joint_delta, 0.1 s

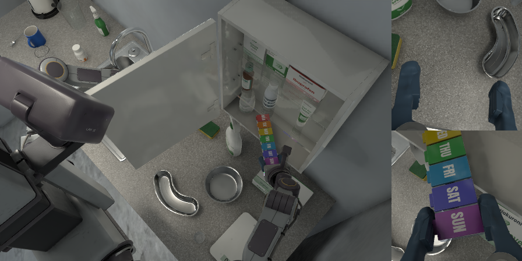R joints 102 48 74 72 37 -28 78, 561 -222 356, 45 60 -66, 80 -60 -1, 44. L joints 117 47 28 97 7 -37 66, 413 198 249, 5 -68 -73, -100 -7 0, 72. Torso joints 737. Base. Camera 222 -367 1303, 23 37 -90, 74 -67 -9

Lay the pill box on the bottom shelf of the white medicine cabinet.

R504452484433510480495490 L500500500501500500500500 B500500500
